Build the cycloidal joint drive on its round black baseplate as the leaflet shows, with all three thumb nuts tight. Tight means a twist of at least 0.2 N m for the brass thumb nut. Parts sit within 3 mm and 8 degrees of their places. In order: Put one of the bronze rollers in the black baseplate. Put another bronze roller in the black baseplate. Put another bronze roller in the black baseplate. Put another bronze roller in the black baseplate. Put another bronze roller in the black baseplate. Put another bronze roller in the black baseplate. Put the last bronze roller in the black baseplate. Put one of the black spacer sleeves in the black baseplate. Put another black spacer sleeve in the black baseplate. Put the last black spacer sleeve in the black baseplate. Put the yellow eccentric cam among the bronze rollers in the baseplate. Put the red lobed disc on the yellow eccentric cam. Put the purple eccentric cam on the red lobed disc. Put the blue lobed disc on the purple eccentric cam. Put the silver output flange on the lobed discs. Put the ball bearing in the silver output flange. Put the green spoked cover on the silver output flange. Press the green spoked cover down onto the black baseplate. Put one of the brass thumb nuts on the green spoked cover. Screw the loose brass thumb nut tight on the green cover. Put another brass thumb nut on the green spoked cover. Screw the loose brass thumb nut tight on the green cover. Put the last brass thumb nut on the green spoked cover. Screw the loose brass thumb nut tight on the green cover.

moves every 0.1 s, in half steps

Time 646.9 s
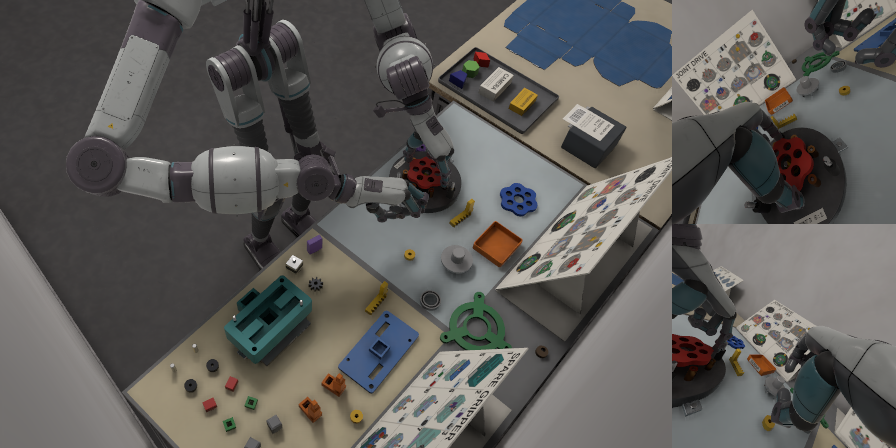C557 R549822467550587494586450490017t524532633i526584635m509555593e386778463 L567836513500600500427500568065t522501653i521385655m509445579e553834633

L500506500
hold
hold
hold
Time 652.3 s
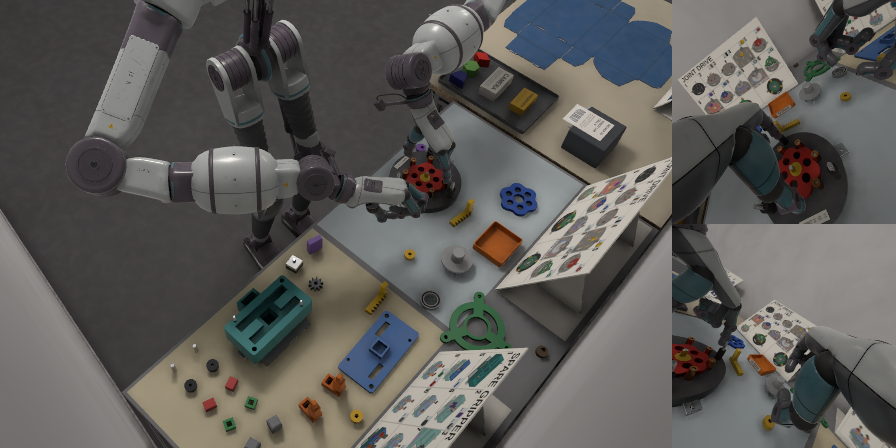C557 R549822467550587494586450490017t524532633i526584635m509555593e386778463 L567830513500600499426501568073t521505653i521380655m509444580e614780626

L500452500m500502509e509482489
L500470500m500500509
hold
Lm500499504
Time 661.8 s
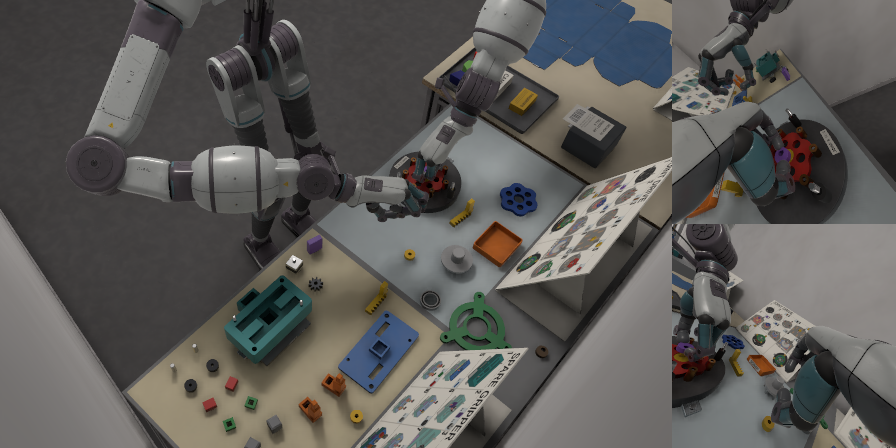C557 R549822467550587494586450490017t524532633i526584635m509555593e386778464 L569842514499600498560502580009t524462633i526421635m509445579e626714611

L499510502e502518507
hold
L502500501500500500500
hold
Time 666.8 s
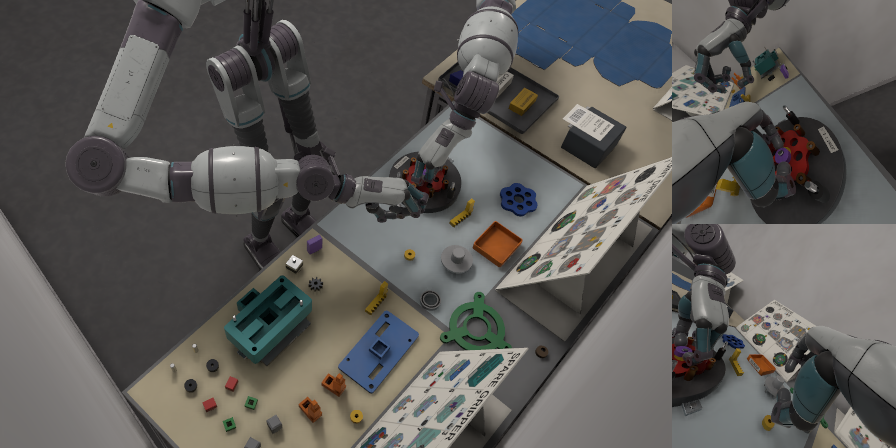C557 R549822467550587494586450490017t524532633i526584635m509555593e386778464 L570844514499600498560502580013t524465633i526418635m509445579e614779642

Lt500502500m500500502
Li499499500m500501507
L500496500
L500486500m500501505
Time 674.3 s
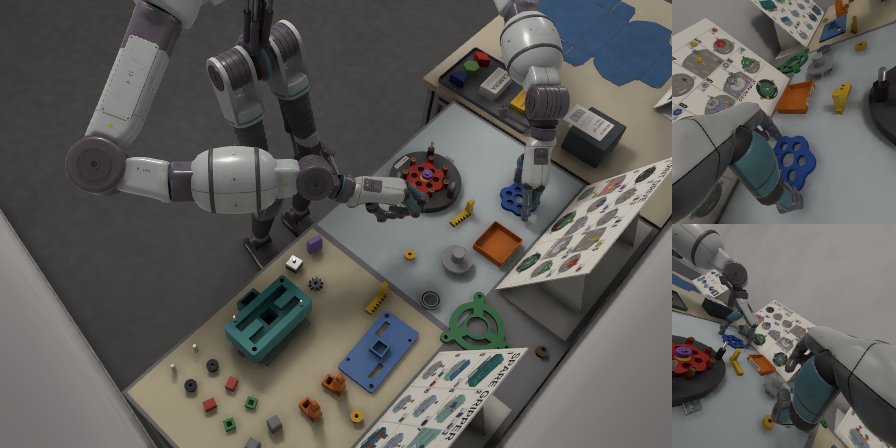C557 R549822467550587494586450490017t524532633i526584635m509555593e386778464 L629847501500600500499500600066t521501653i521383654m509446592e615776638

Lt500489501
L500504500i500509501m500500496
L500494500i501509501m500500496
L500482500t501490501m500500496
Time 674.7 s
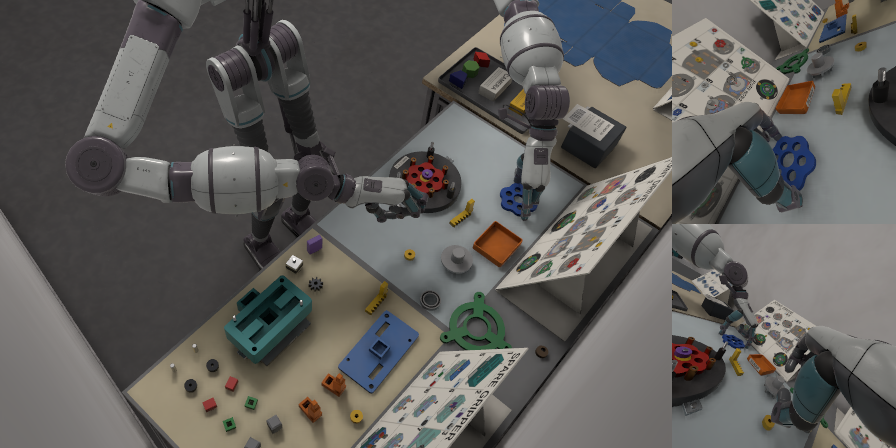C557 R549822467550587494586450490017t524532633i526584635m509555593e386778464 L629847501500600500499500600064t521499653i521384655m509446587e615776638

L501462498m500500496
L497446500500498500500
L486432504500492500500t500490501m500500496
L467428509502488501500
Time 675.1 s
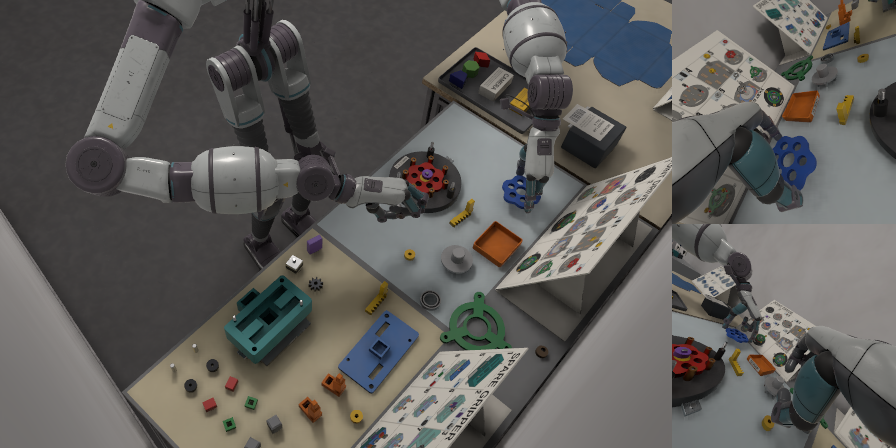C557 R549822466550587494586450490017t524532633i526584635m509555593e386778464 L628836502501600500497500600063t521499653i522384655m509446582e617773640

L439436514502488501500e508478522
L416448519500486500500m500499498e504486527
L401466521500486500500e498498524
L395480522500486500500
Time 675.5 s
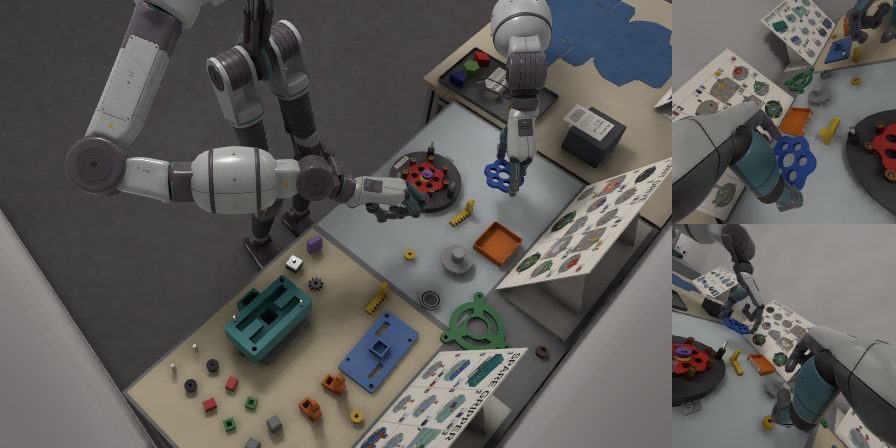C557 R549822467550587494586450490017t524532633i526584635m509555593e386778464 L612825505501600500487500599064t521499653i522384655m509445579e618770645

L394492523502486501500
L393498525502484501500
L393500525502484501500
L394502523500486500500
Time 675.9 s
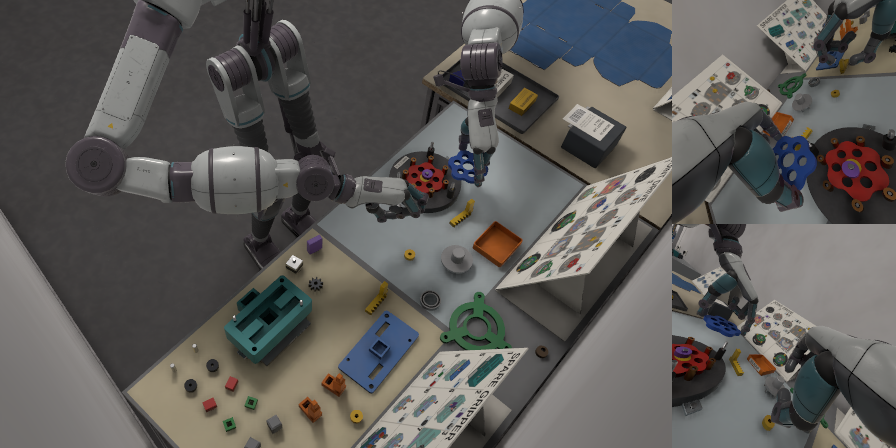C557 R549822467550587494586450490017t524532633i526584635m509555593e386778464 L590824510500600500476500597064t521499653i522384655m509445579e615775647

L401510521500488500500e486534486
L412518518502488501500e484536482
L436532514502490501500e482536485
L460538508500492500500e481532492
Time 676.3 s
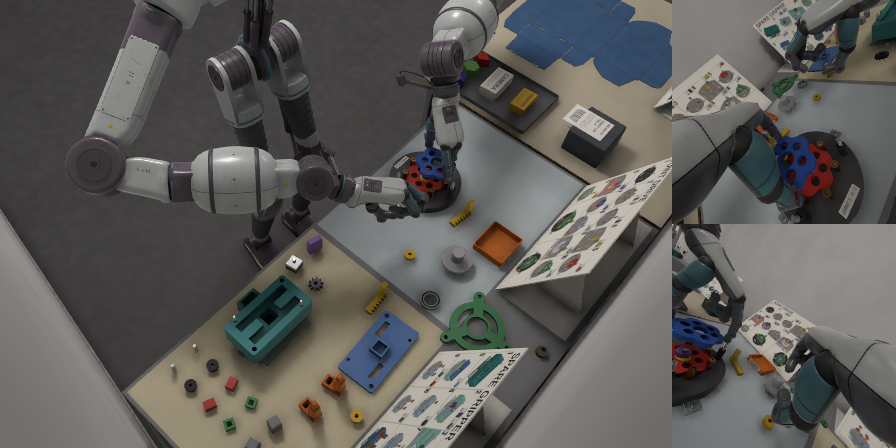C557 R549822467550587494586450490017t524532633i526584635m509555593e386778463 L573827514500600500468500595064t521499653i522384655m509445579e611783644

L478542505e484524497
L493532502501498498500
L500518500
hold
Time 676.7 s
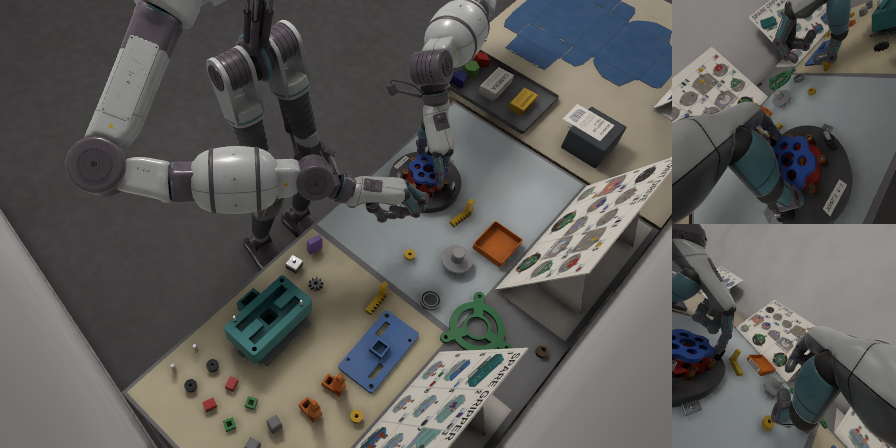C557 R549822467550587494586450490017t524532633i526584635m509555593e386778464 L570834515501600500465500594064t521499653i522384655m509445579e609787644

L500500500
hold
hold
hold
L502502501
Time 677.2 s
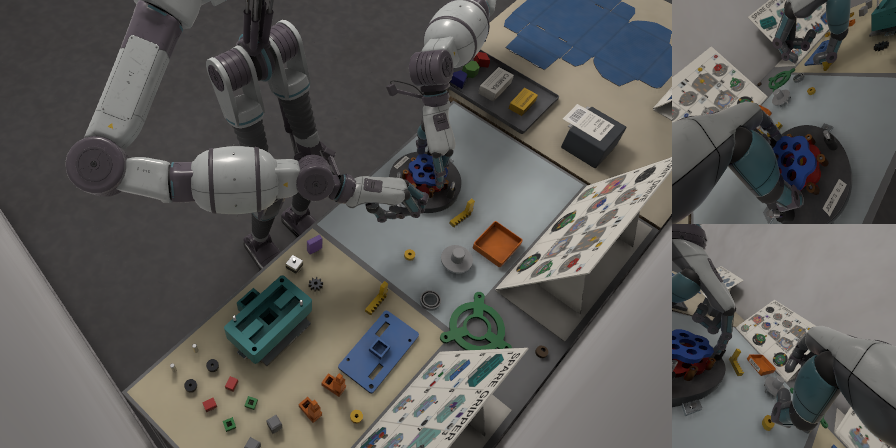C557 R549822467550587494586450490017t524532633i526584635m509555593e386778464 L570834515501600500465500594064t521499653i522384655m509445579e609787644

L502506501
L500508500
L500510500
L500510500
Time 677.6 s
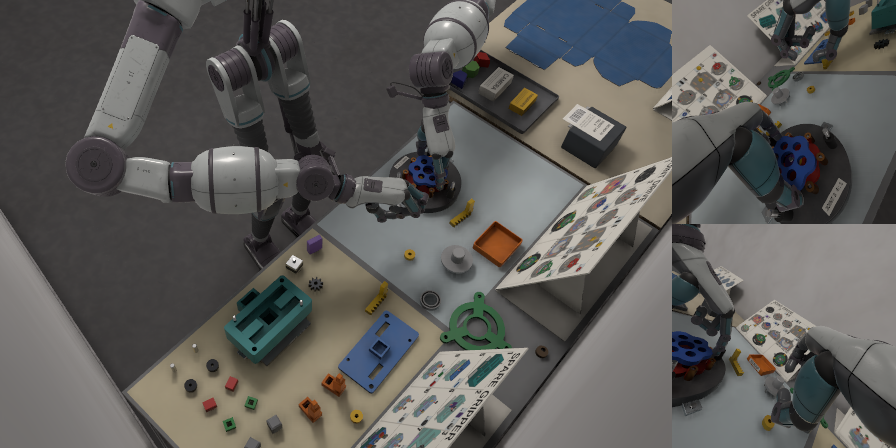C557 R549822467550587494586450490017t524532633i526584635m509555593e386778464 L570836515501600500465500594064t521499653i522384655m509445579e609787645

L500510500
L500510500
hold
hold
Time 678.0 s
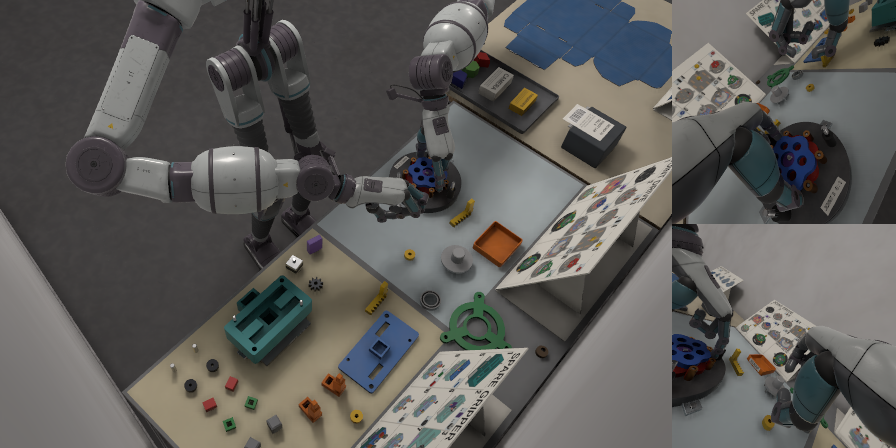C557 R549822467550587494586450490017t524532633i526584635m509555593e386778464 L570838515501600500465500594064t521499653i522384655m509445579e608788645

hold
L500504500
L500508500
L499510502
L500508500
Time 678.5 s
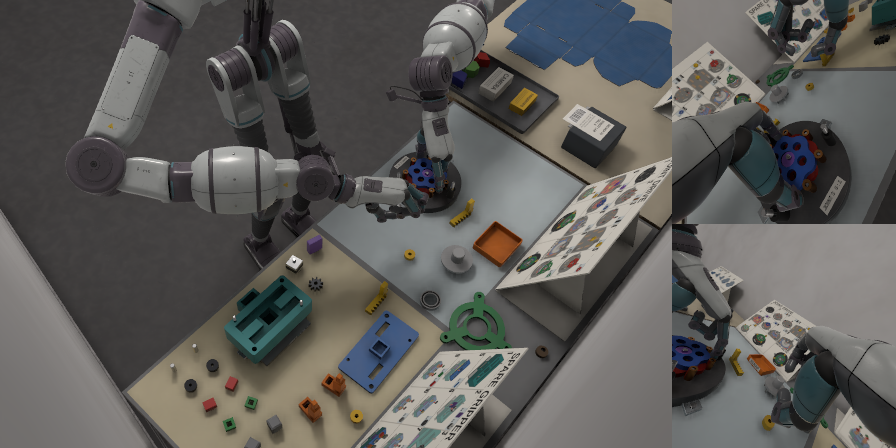C557 R549822467550587494586450490017t524532633i526584635m509555593e386778464 L570839515501600500465500594064t521499653i522384655m509445579e608788645

hold
hold
hold
Rt500499502i499502503
Rt500492510i497511512
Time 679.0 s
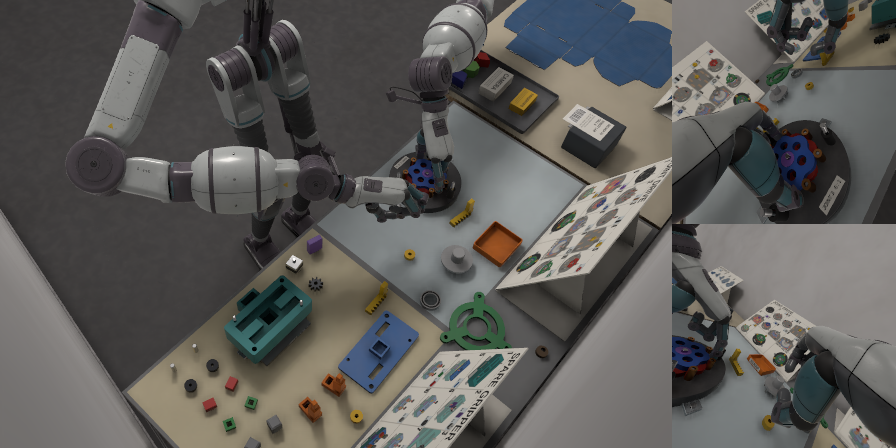C557 R549822467550587494586450490018t524531633i525585636m509555593e386778464 L570840515501600500465500594064t521499653i522384655m509445579e608788645

Rt501480518i496527518 Lt502490501i500509501m500499500
Rt501464517i497535514
Rt498465508i499529504
Rt498477500i501513499
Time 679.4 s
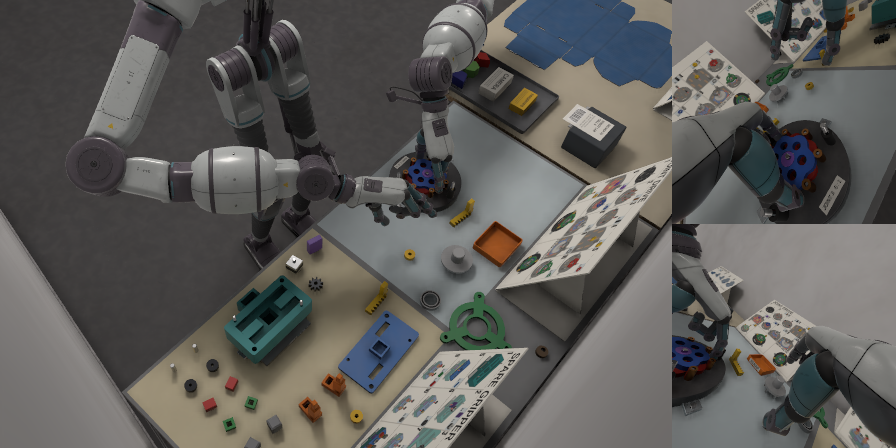C557 R549822467550587494586450490073t524496654i521624654m509555593e386778464 L570840515501600500465500594064t522499653i521384655m509444579e608788645

Rt497491498i501505498
Rt498496499 Lt500490500
hold
Rt500499500
Rt500507502i499499500 Lt499493501i500507501
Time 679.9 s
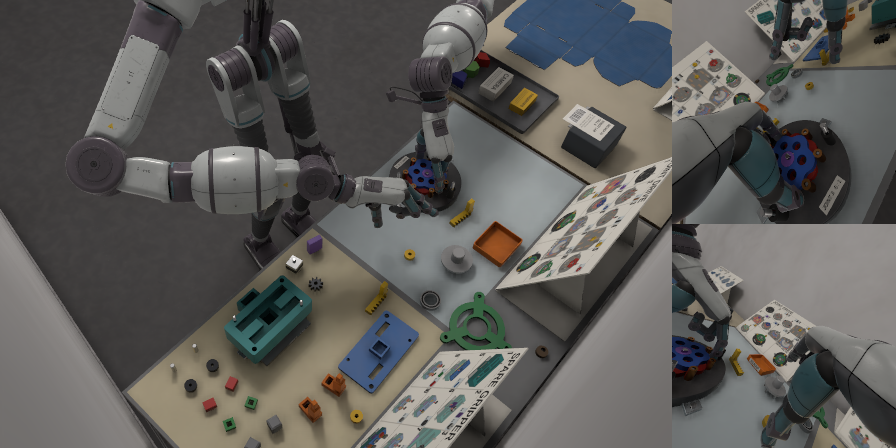C557 R549822467550587494586450490082t521486652i522624655m509555593e386778464 L570840515501600500465500594064t522499653i521384655m509444579e608788645

Rt500510502i499495500 Lt500498500i500502500
Rt500511501i499493500 Lt501500500i500499500
Rt500510500i500494499 Lt500501500
Rt500509499 Li500499500
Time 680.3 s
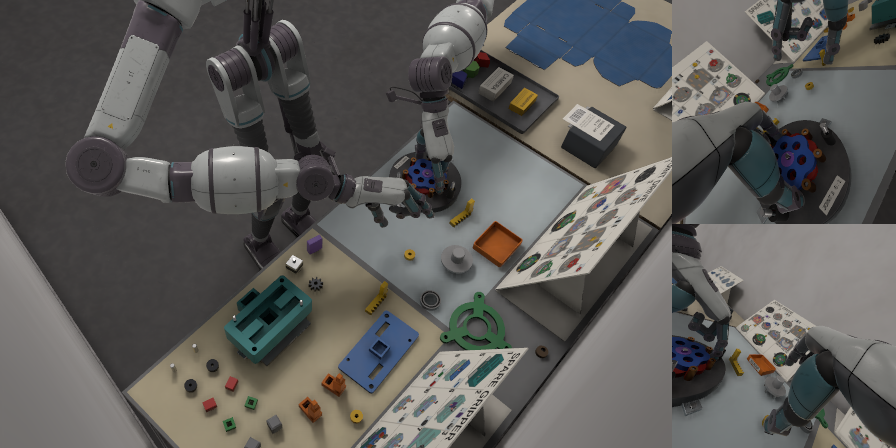C557 R549822467550587494586450490063t521500653i521613655m509555593e386778464 L570840515501600500465500594067t522500653i521382654m509444579e608788645

Rt500510500i500495499 Lt500501500
Rt500510500i500493500 Lt500503500i500497500
Rt500511500i500490500 Lt500505500i500495500m500501504
Rt500510500i500490500 Li500497500m500500507
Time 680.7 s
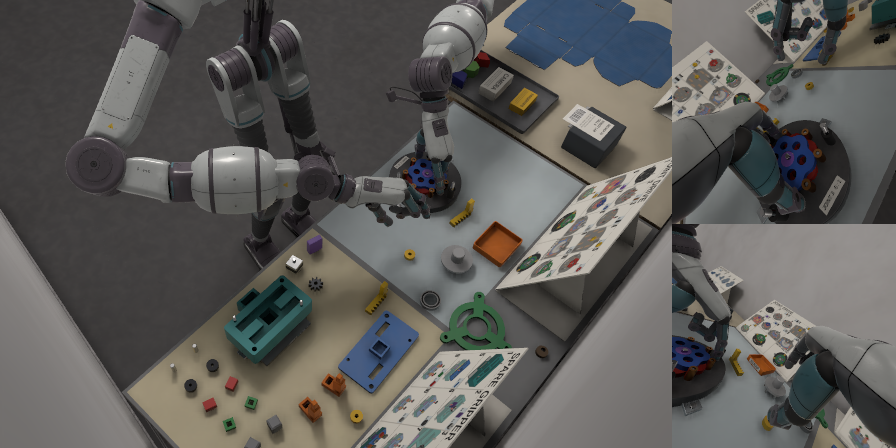C557 R549822467550587494586450490045t521513653i521604655m509555593e386778464 L570840515501600500465500594073t522505653i521378654m509445581e608788645

Rt500510500i500490500 Lt499502500i501500500m500500507
Rt500509500i500490500 Li500501500m500500507
Rt500509500i500495500 Lm500501506
Rt500502500i501495500 Lm500501505
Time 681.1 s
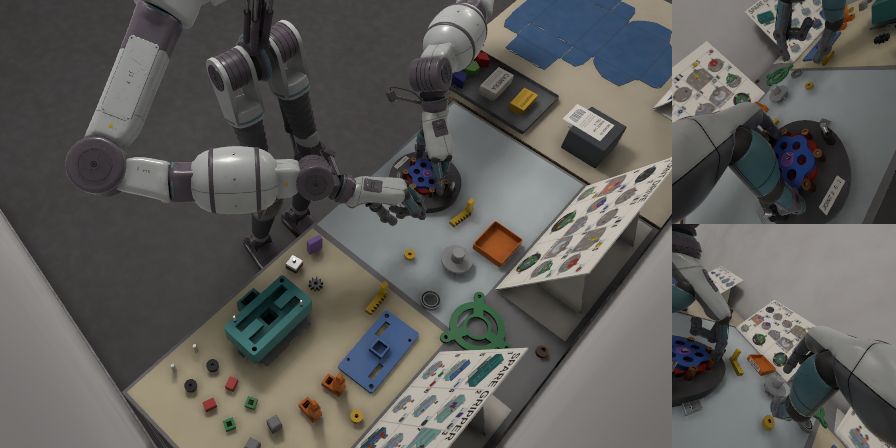C557 R549822467550587494586450490029t521524653i521594655m509555593e386778464 L570840515501600500465500594074t521506653i521378654m509445590e608788645

Rt500502500i501495500
Rt500500499i500497500 Lm500500502
Rt501507499i501492499m500500498
Rt500502500i500499500m499500500 L500498500
